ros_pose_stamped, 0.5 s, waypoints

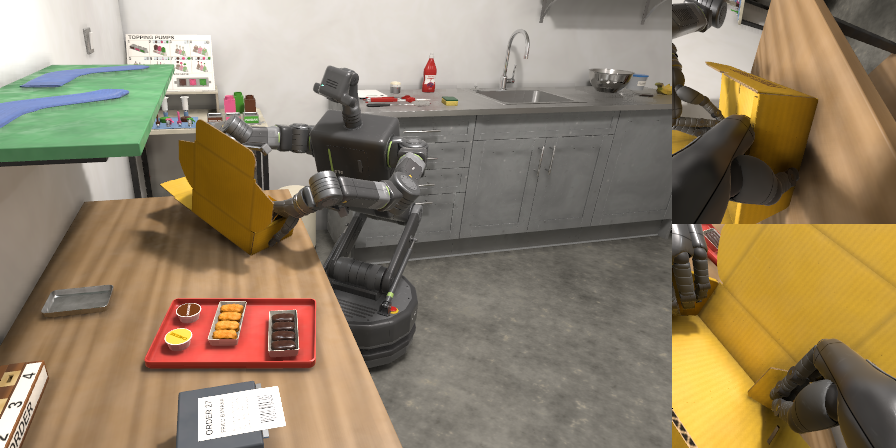R 718 -157 98, 38 -12 -92, 89 33 32, 0, tips 14 39 124, 21 48 125, 4 48 125, -12 51 121, -27 53 109. L 734 37 22, 46 -35 -82, 54 84 -5, 3, tips 20 -44 123, 20 -65 126, 4 -59 125, -13 -55 121, -27 -58 109. Base. Camera 1689 670 595, -82 -38 -42, -43 90 2
right_pose: {position: {x: 0.7177, y: -0.1567, z: 0.0982}, orientation: {x: 0.577, y: 0.791, z: 0.063, w: 0.194}}
right_gripper: {position: 0.0000}
right_thumb: {thumb_x: 0.0136, thumb_y: 0.0394, thumb_z: 0.1238}
right_index: {index_x: 0.0213, index_y: 0.0483, index_z: 0.1249}
right_middle: {middle_x: 0.0044, middle_y: 0.0484, middle_z: 0.1247}
right_ring: {ring_x: -0.0125, ring_y: 0.0508, ring_z: 0.1212}
right_little: {little_x: -0.0271, little_y: 0.0528, little_z: 0.1094}
left_pose: {position: {x: 0.7339, y: 0.0374, z: 0.0222}, orientation: {x: 0.263, y: 0.916, z: -0.108, w: 0.282}}
left_gripper: {position: 0.0029}
left_thumb: {thumb_x: 0.0200, thumb_y: -0.0442, thumb_z: 0.1229}
left_index: {index_x: 0.0205, index_y: -0.0647, index_z: 0.1255}
left_middle: {middle_x: 0.0040, middle_y: -0.0595, middle_z: 0.1251}
left_ring: {ring_x: -0.0127, ring_y: -0.0551, ring_z: 0.1208}
left_little: {little_x: -0.0269, little_y: -0.0581, little_z: 0.1091}
base: {forward: 0.0000, left: 0.0000, turn_left: 0.000}

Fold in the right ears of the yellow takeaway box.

right_pose: {position: {x: 0.7266, y: -0.1510, z: 0.0949}, orientation: {x: 0.608, y: 0.766, z: 0.054, w: 0.205}}
right_thumb: {thumb_x: 0.0140, thumb_y: 0.0427, thumb_z: 0.1228}
right_index: {index_x: 0.0216, index_y: 0.0498, index_z: 0.1248}
right_middle: {middle_x: 0.0041, middle_y: 0.0489, middle_z: 0.1243}
right_ring: {ring_x: -0.0124, ring_y: 0.0511, ring_z: 0.1216}
right_little: {little_x: -0.0275, little_y: 0.0532, little_z: 0.1094}
left_pose: {position: {x: 0.7340, y: 0.0373, z: 0.0190}, orientation: {x: 0.266, y: 0.915, z: -0.107, w: 0.284}}
left_gripper: {position: 0.0004}
left_thumb: {thumb_x: 0.0150, thumb_y: -0.0612, thumb_z: 0.1139}
left_index: {index_x: 0.0209, index_y: -0.0522, index_z: 0.1221}
left_middle: {middle_x: 0.0041, middle_y: -0.0583, middle_z: 0.1249}
left_ring: {ring_x: -0.0127, ring_y: -0.0556, ring_z: 0.1208}
left_little: {little_x: -0.0273, little_y: -0.0585, little_z: 0.1091}
base: {forward: 0.0000, left: -0.0001, turn_left: 0.000}
